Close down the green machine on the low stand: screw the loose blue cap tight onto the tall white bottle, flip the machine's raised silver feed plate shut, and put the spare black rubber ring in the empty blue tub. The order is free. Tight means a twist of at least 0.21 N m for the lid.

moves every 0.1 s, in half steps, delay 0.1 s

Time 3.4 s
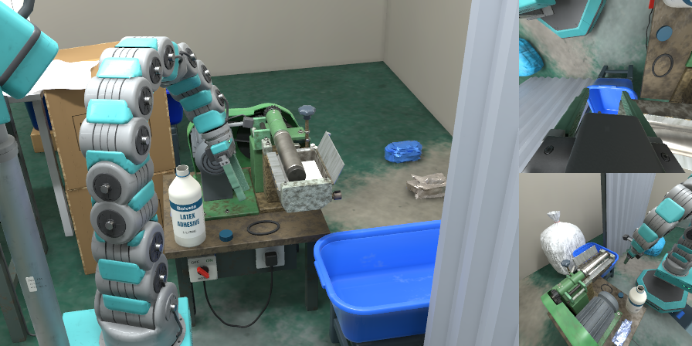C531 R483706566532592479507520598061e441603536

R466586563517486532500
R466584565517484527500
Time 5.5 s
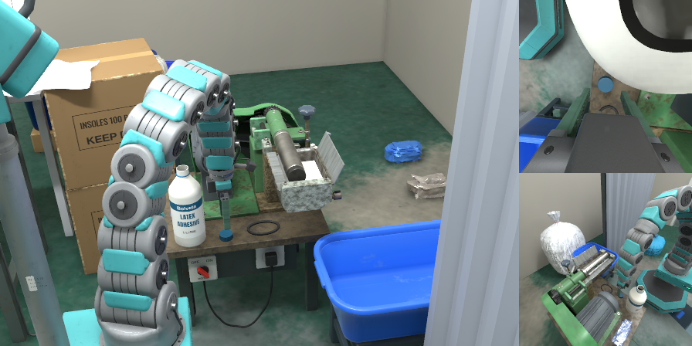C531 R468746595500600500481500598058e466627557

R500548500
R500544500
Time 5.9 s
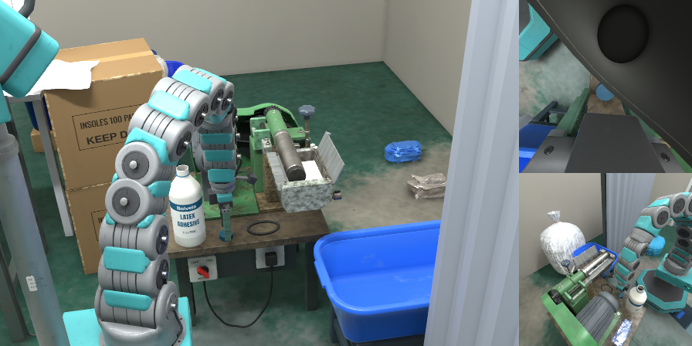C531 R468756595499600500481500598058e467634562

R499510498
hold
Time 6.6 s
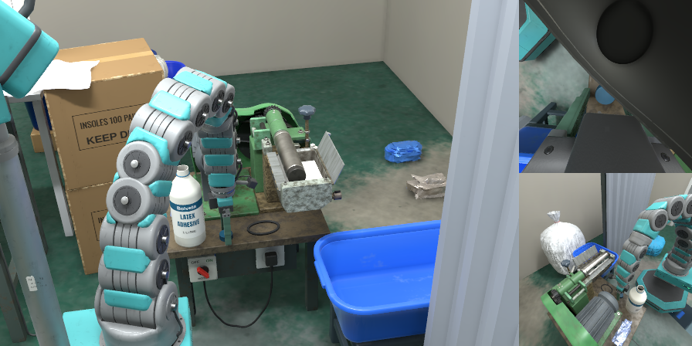C531 R468759595499600500481500598054e468636563

R500498500500500500460
R499498498502500499463
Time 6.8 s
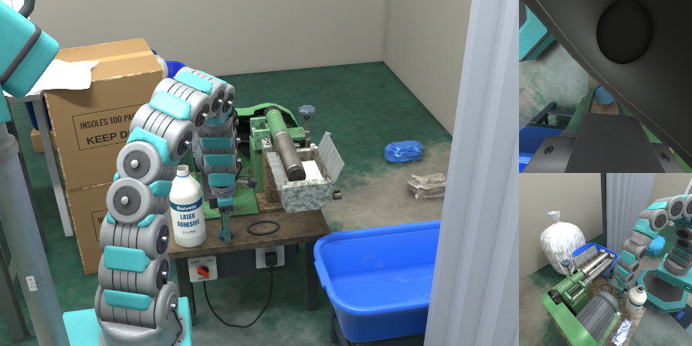C531 R468759595499600500481500598037e468636564

hold
R500498500500500500500
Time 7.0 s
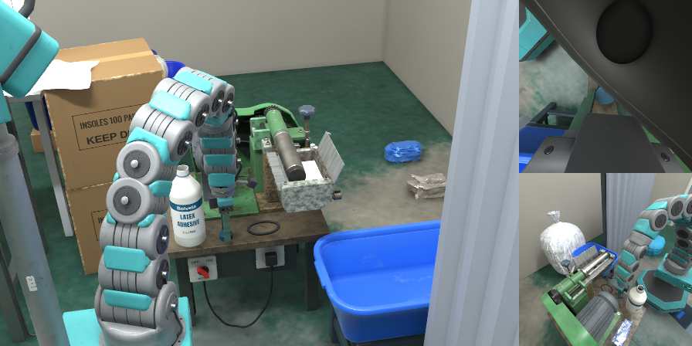C531 R468759595500600500481500598036e467636563

hold
hold
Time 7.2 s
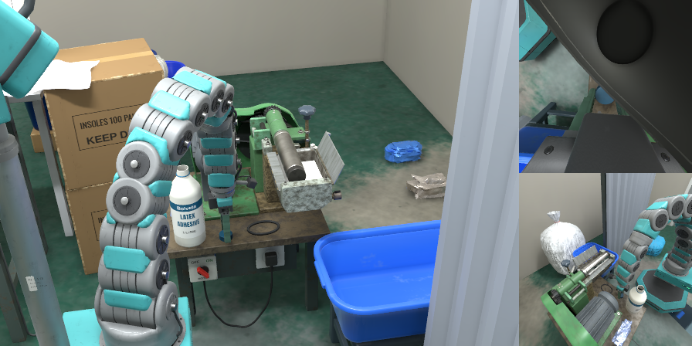C531 R468759595500600500481500598036e467636563

hold
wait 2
R502472499
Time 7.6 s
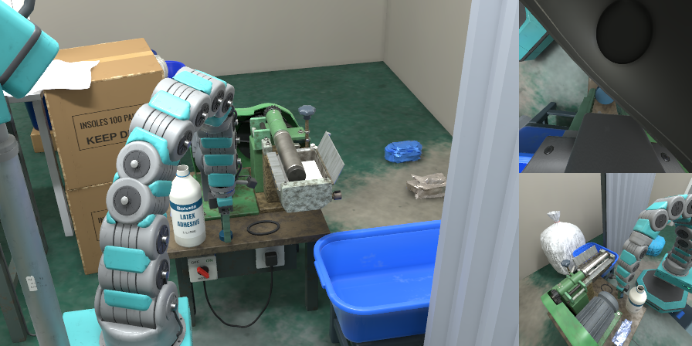C531 R468759595500600500481500598036e467636563

R502442499
R505420502500498500500
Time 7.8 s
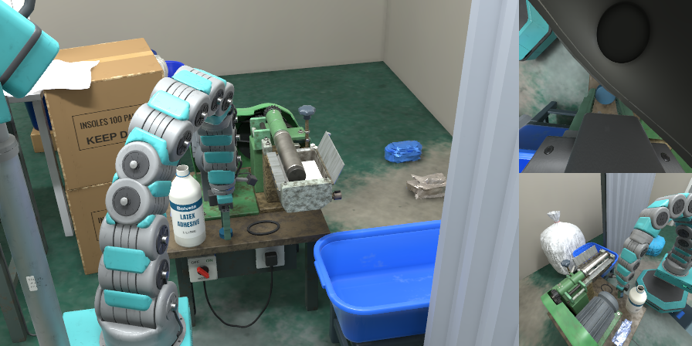C531 R468754595500600501481499598036e467634562

R512410507498494501500
R522406509497490499500
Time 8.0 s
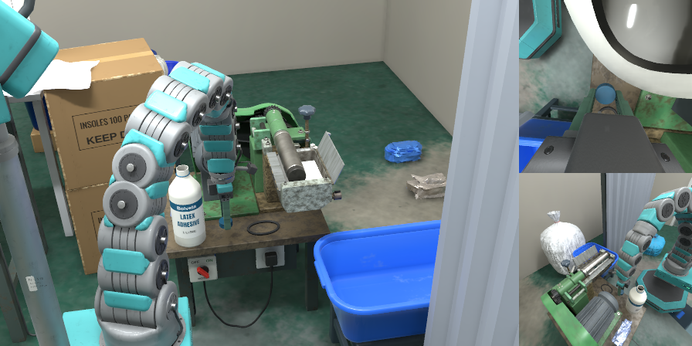C531 R469745595500600501480499598036e467629558

R527406510497488499500e502454472
R526406512500484500500e501456475
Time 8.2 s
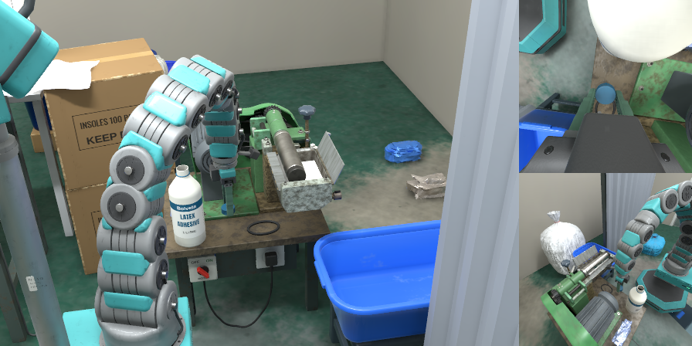C531 R472735597500600501476499597036e468623553

R516406510500476500500e500460476
R491406504499462498500
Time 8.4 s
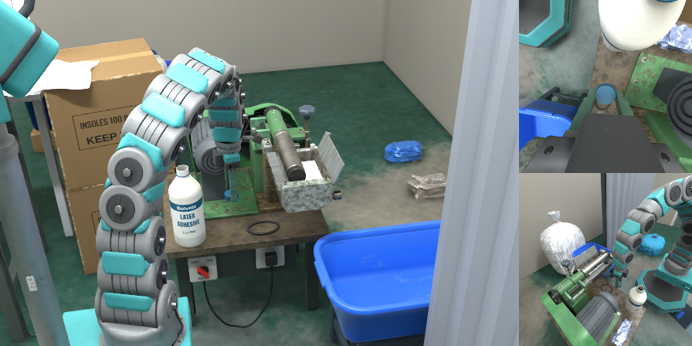C531 R474724598499600501469499595036e469618550

R465412497497452499500
R443424487497444499500
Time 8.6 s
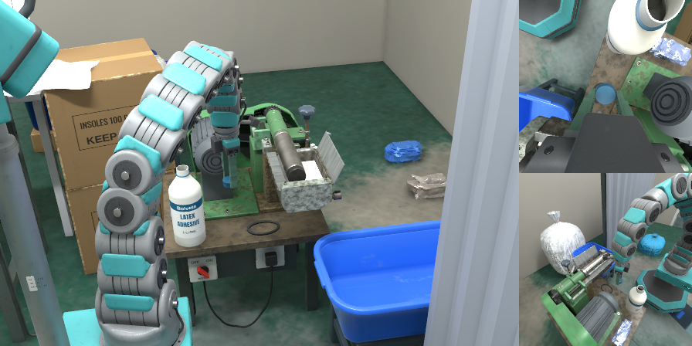C531 R472714598500600501454499589036e468613546

R430436482498440501500
R423440481498440501500
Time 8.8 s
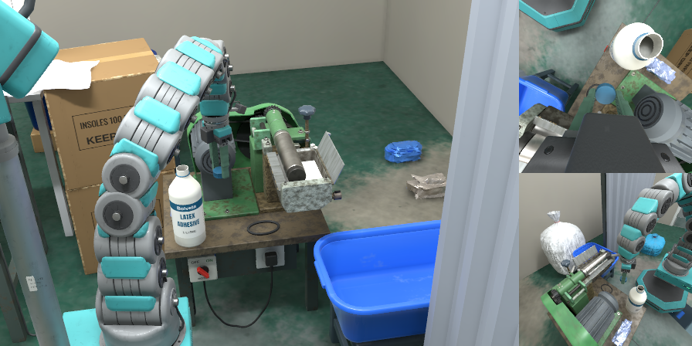C531 R465706597501600501436500577036e464609543

R423446481498442501500
R429460485498450501500
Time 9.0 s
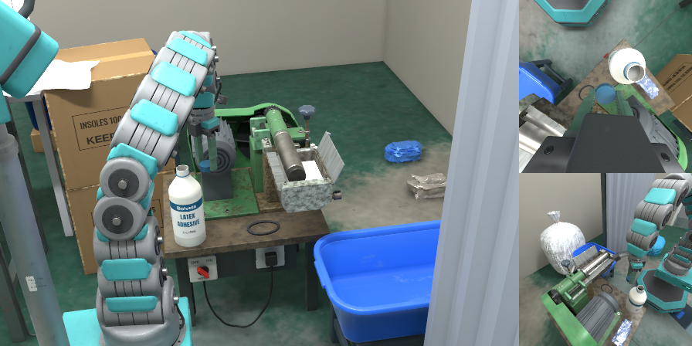C531 R457700595501600500421500561036e460606539

R438476485498460501500
R451494490499472503500
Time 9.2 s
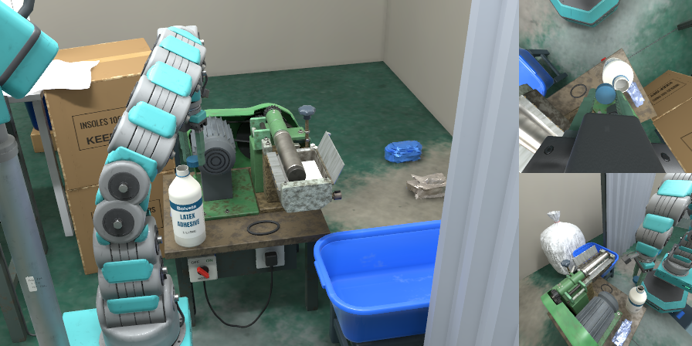C531 R449696593501600500411501546036e456603537

R466502494499484503500
R480504496500490500500
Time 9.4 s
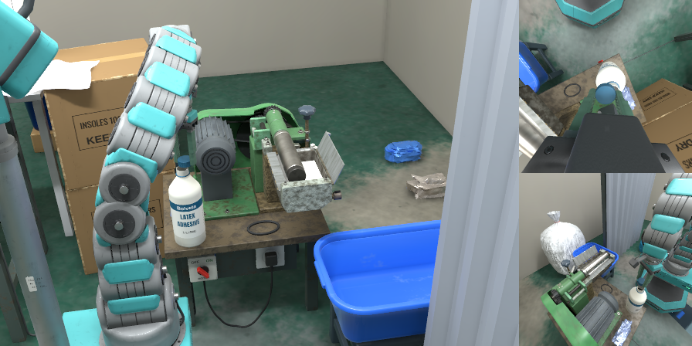C531 R445696592500600500408500538036e454603536

R488504499
hold
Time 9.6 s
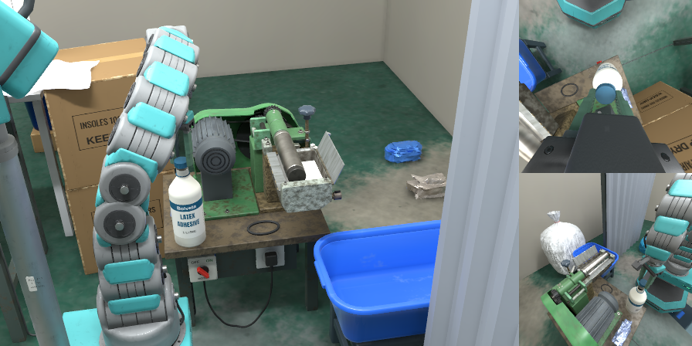C531 R443696592501600500406500535036e453603536

hold
hold
hold
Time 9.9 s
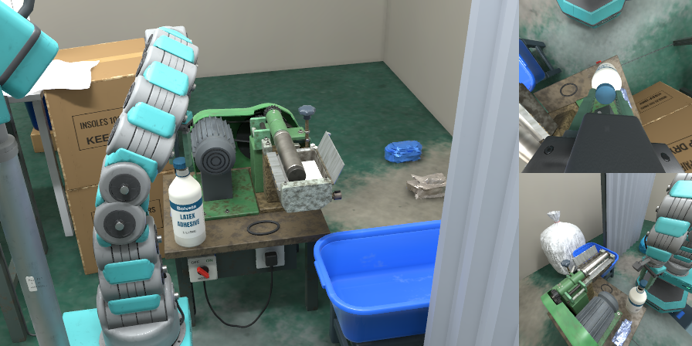C531 R442697592500600500406500535036e453603537

hold
R500500500
R499502503
R501504506
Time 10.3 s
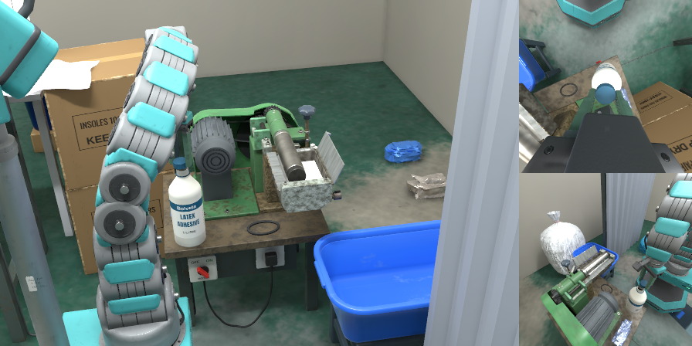C531 R442697592500600500406500535036e453603537

R502504508
R502504508
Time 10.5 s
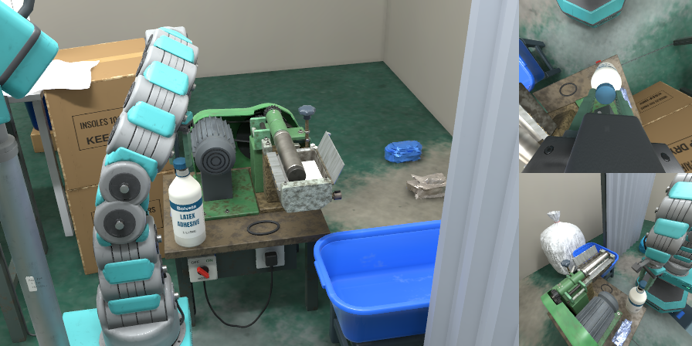C531 R442697593500600500406500535036e453603538

R501504506
R501504506
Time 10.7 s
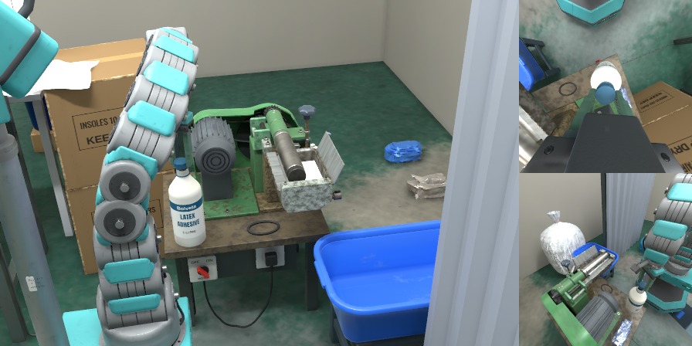C531 R442698594500600500406500535036e453604539

R501504506501498502500
R502506504
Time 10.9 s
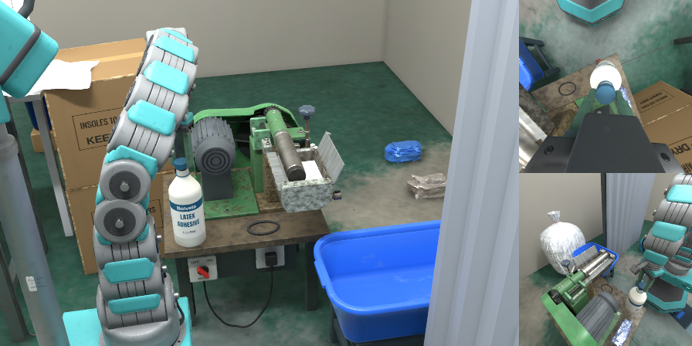C531 R442699595500600500406500535036e453604540

R502506499500500500500
R500506500
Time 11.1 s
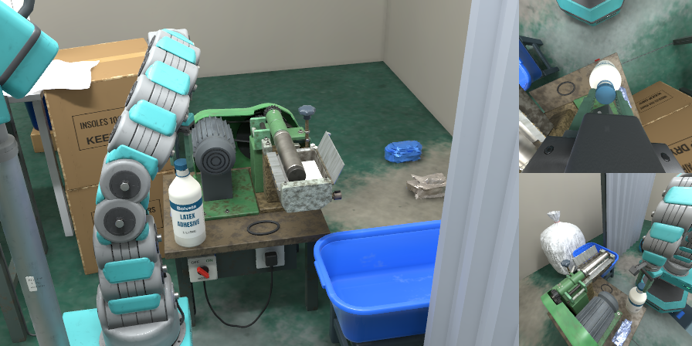C531 R442700595500600500406500535036e453605540

R500508500
R502508499
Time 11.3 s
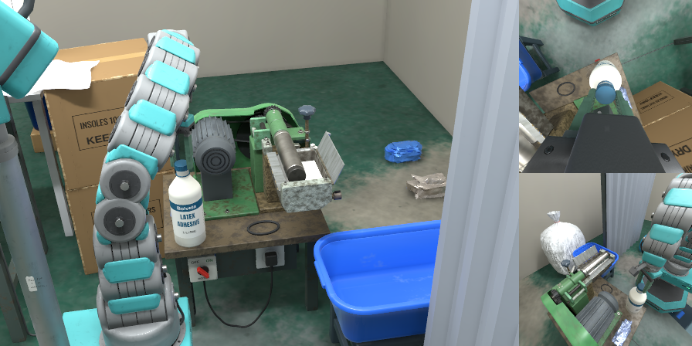C531 R442701595500600500406500535036e453605541

R502508499
hold
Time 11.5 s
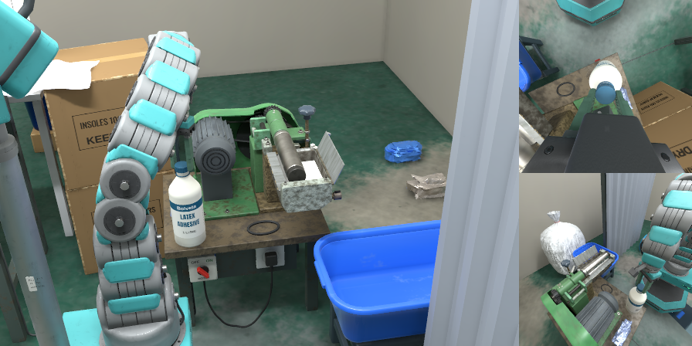C531 R443702595500600500406500535036e453606541

R499502498
hold
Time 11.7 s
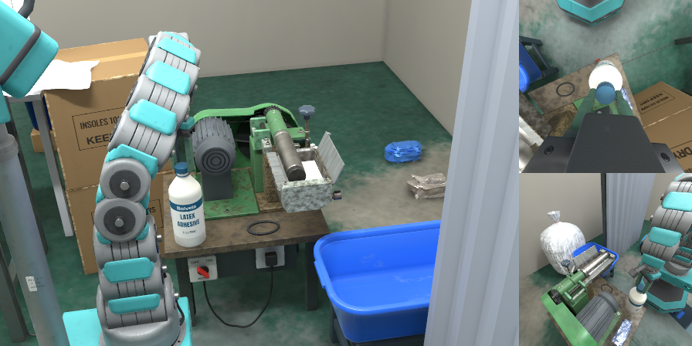C531 R442702595500600500406500535036e453606541

hold
hold
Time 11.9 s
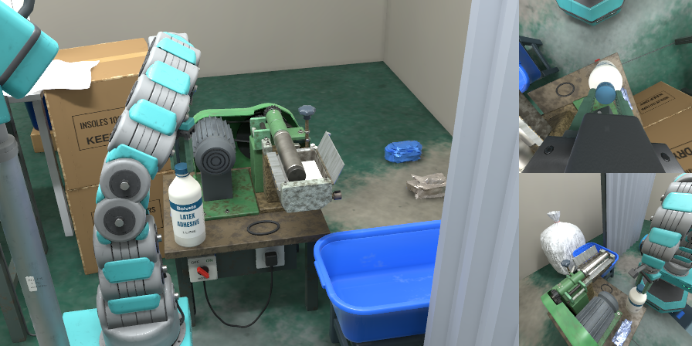C531 R442703595500600500406500535036e453606541

hold
hold
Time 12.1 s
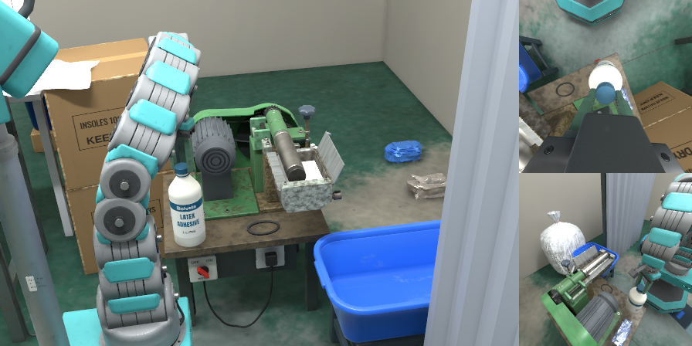C531 R442703595500600500406500535036e453606541

hold
hold
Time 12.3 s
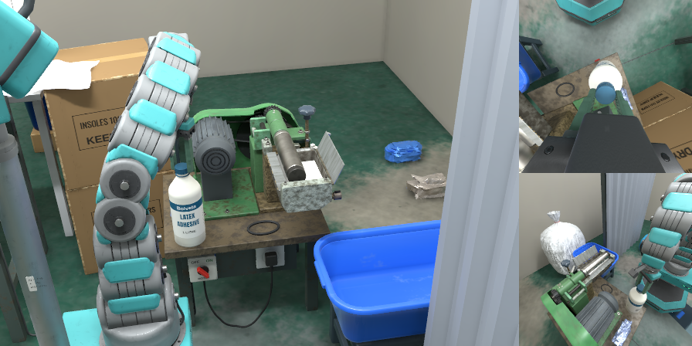C531 R442703595500600500406500535036e453606541

hold
R502498499500502500500
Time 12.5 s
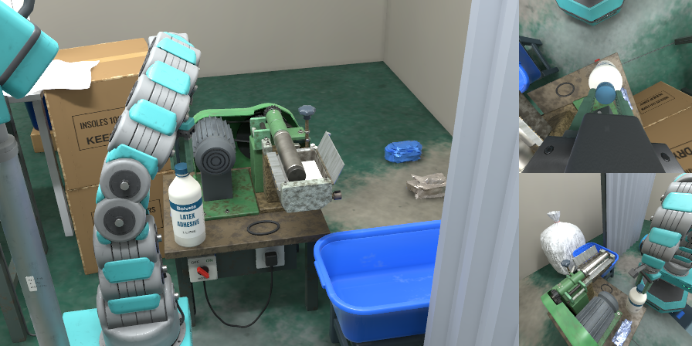C531 R442703595500600500406500535036e453606541

R502504499500518500500
R499510498500538500500
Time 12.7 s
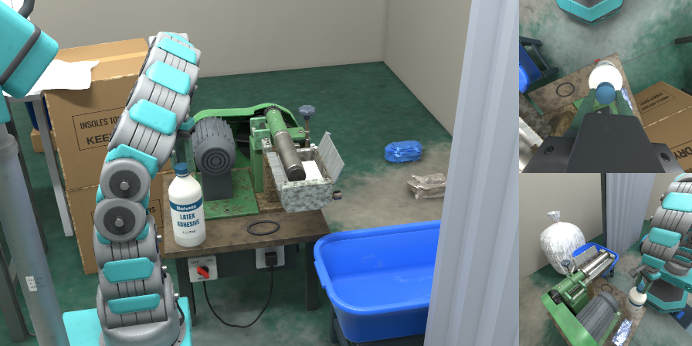C531 R442703595500600500407500537036e453606541

R499514498500558500500
R499518498500574500500
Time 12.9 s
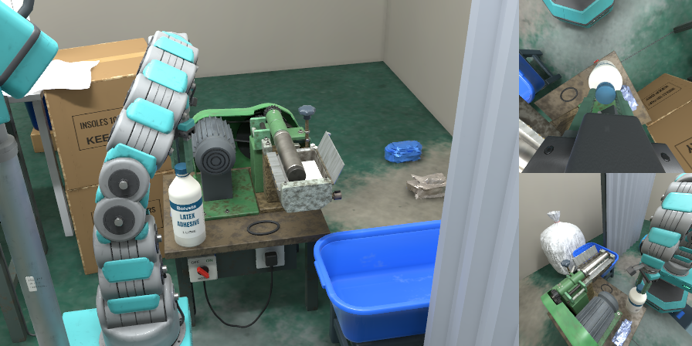C531 R442703595500600500415500553036e452606542

R499520498500582500500
R499520498500584500500
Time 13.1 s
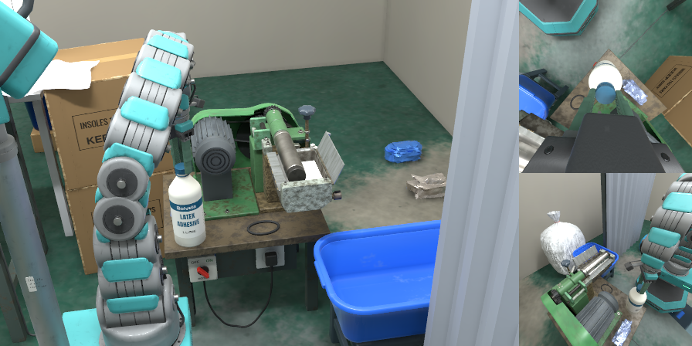C531 R443703595500600500434500575036e450605542

R499522498500586500500
R499522498500586500500
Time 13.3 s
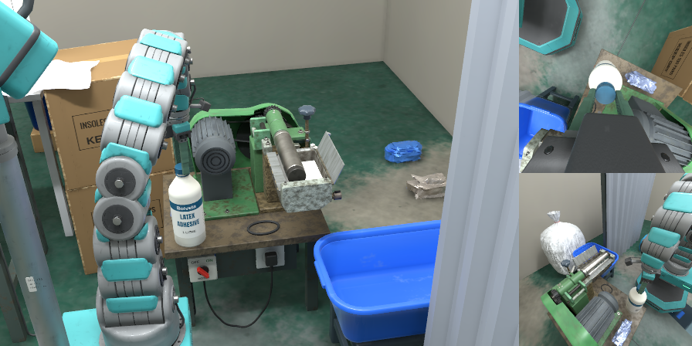C531 R443703595500600500461500592036e448604542

R499522498500584500500
R500524500500584500500
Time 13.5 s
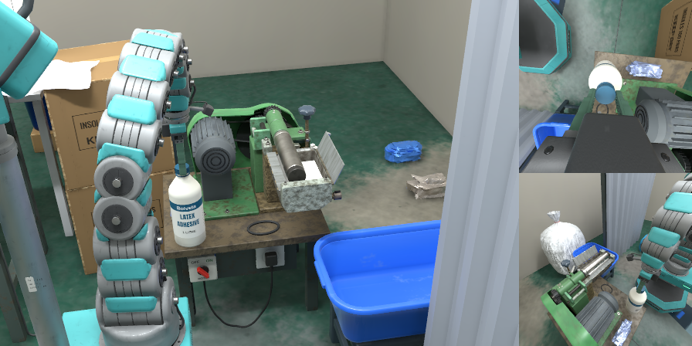C531 R443703595500600501492499600036e445603542

R498524501500586500500
R498524501500586500500
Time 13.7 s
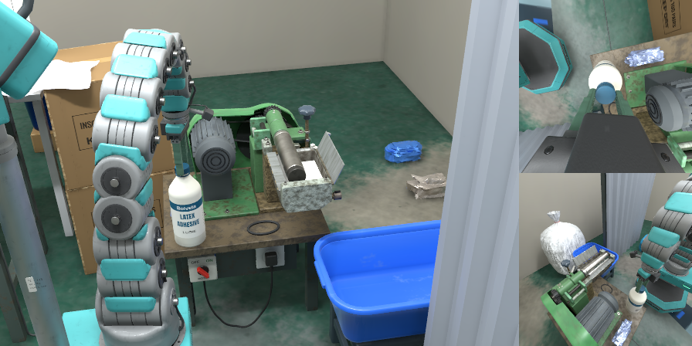C531 R443703595500600501524500597036e442602542

R500524500500584500500
R500524500500584500500
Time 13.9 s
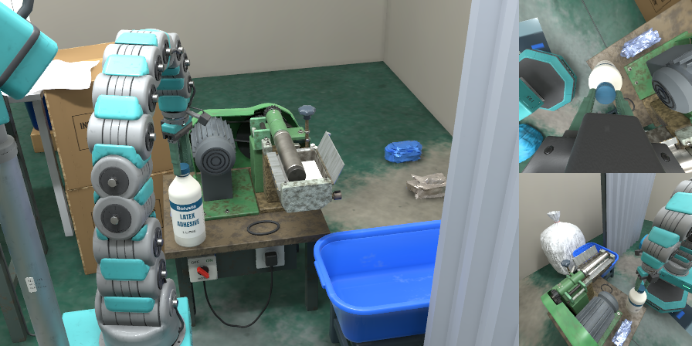C531 R443703595500600501553499585036e438602543

R498524501500586500500
R499524503500586500500
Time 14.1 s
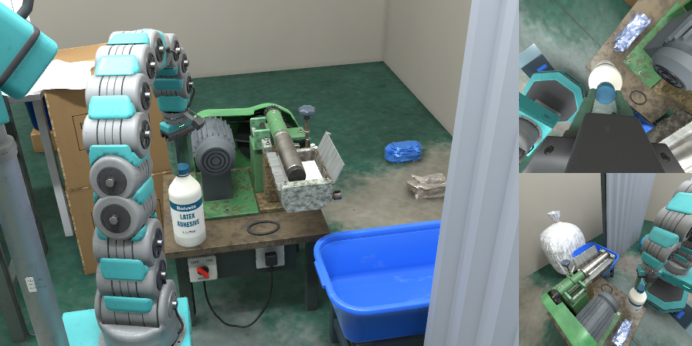C531 R443703595500600501577499564036e435602543

R501524502500586500500
R501524502500584500500
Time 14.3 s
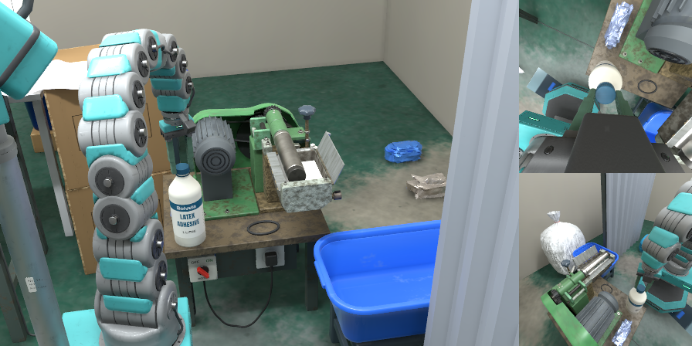C531 R442703595500600500593500536036e432602544

R501524502500584500500
R501524502500586500500
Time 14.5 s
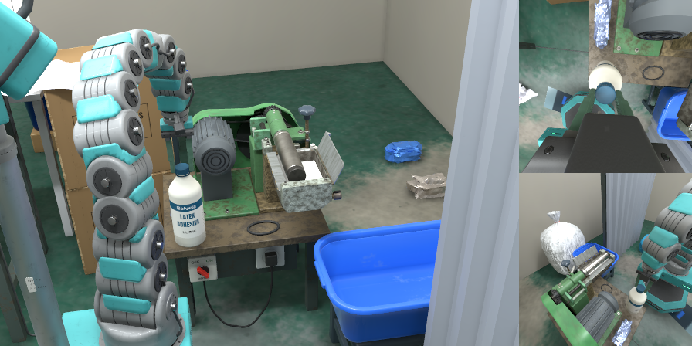C531 R442703595500600500600500506036e429603544

R501524502500586500500
R501524502500586500500
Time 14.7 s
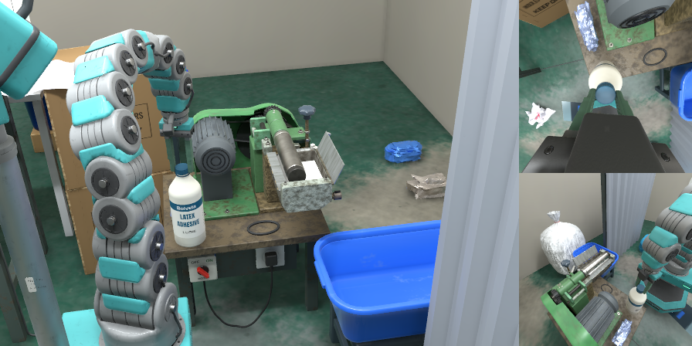C531 R442703595500600500596500473036e426603544

R503524501500586500500
R503524501500584500500
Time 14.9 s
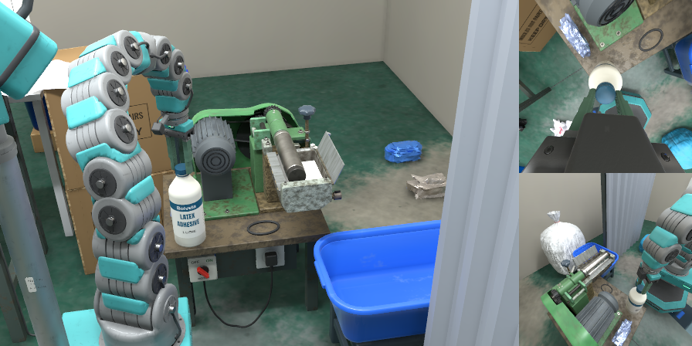C531 R442703595501600500583500444036e423605545

R503522501500584500500
R503522501500586500500
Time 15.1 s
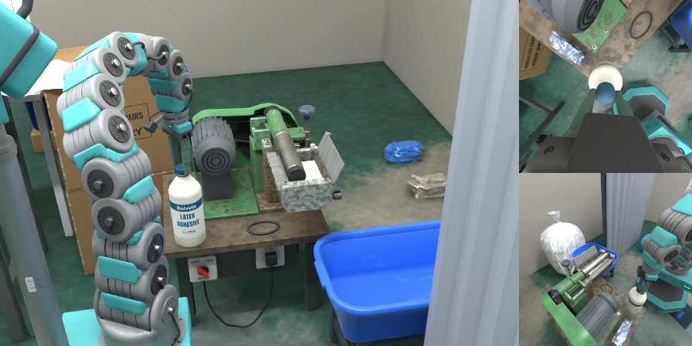C531 R442703595501600500562500421036e421606545

R503522501500586500500
R503522501500582500500
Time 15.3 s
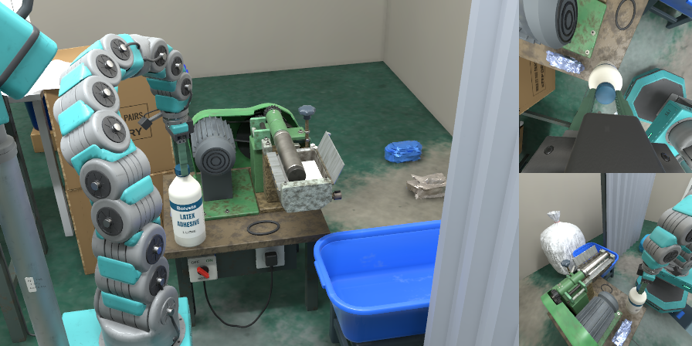C531 R442703595501600500534500406036e418607546

R503522501500578500500
R503520501500570500500
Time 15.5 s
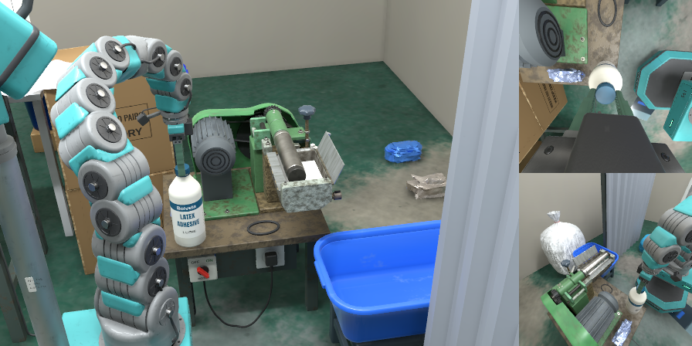C531 R442703595501600500504500400036e416609546

R503520501500558500500
R502520499500548500500
